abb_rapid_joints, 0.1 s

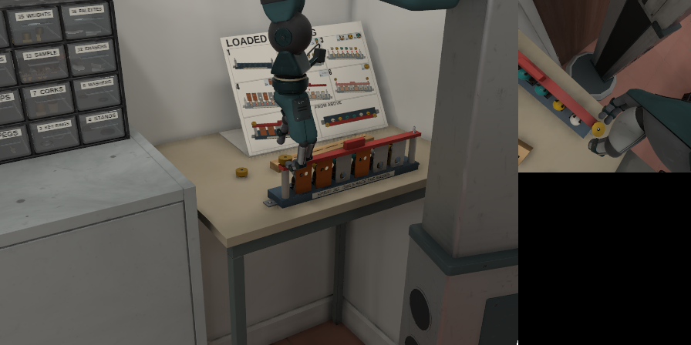R joints -54 69 122 -11 -141, 269 235 122, 58 16 -80, -77 -22 -60, 39, tips 15 20 125, 23 74 125, 6 74 125. Torso joints 942. Base. Camera -722 516 551, 89 -20 -42, -23 -97 -2
MoveAbsJ [-54.4,69.0,122.5,-11.3,-141.5], vmax, fine, tool0;
g_MoveTo 39.0;
Set_thumb [14.9,19.6,124.6];
Set_index [23.4,73.6,125.3];
Set_middle [6.5,73.6,125.3];
Set_torso [941.8];
Set_base [0.0,0.0,0.0];

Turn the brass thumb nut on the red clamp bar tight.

MoveAbsJ [-52.3,69.2,123.4,-12.3,-164.6], vmax, fine, tool0;
g_MoveTo 38.6;
Set_thumb [15.0,18.9,124.7];
Set_middle [6.4,73.8,125.3];
Set_base [-0.1,0.0,0.0];
